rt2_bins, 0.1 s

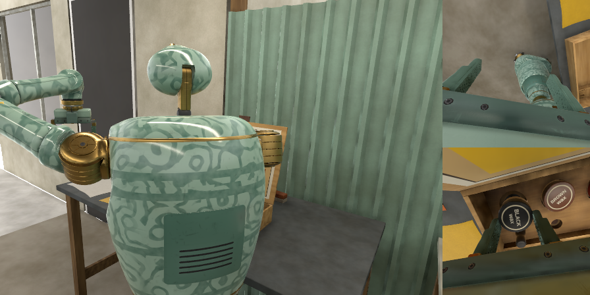R 598 -182 83, 0 0 -100, -82 -57 0, 54. L 449 307 354, 0 0 -100, 0 -100 0, 110. Base. Camera -672 169 599, 91 -34 -23, -34 -94 4

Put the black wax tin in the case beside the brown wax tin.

0 129 128 125 128 128 128 144 128 128 128 128 128 128 0 128 128 128
